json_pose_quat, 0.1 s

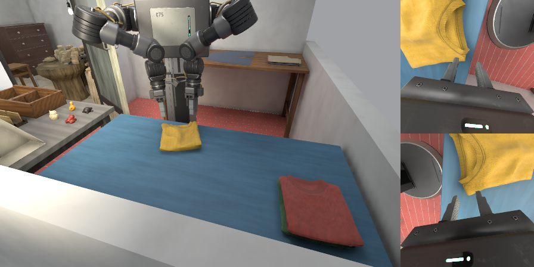R 391 -60 80, 15 8 -99, 98 9 15, 39. L 378 85 80, 16 -3 -99, -92 35 -16, 39. Base. Camera 1277 84 527, -84 3 -54, 4 100 -1
{"right": {"position": [0.391, -0.060, 0.080], "rotation": [0.026, 0.671, 0.736, 0.081], "gripper": 0.039}, "left": {"position": [0.378, 0.085, 0.080], "rotation": [0.055, -0.566, 0.820, -0.058], "gripper": 0.039}, "base": [0.000, 0.000, 0.000]}

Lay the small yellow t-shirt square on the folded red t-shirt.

{"right": {"position": [0.398, -0.062, 0.077], "rotation": [0.016, 0.675, 0.733, 0.081], "gripper": 0.042}, "left": {"position": [0.386, 0.085, 0.078], "rotation": [0.058, -0.414, 0.908, -0.044], "gripper": 0.042}}
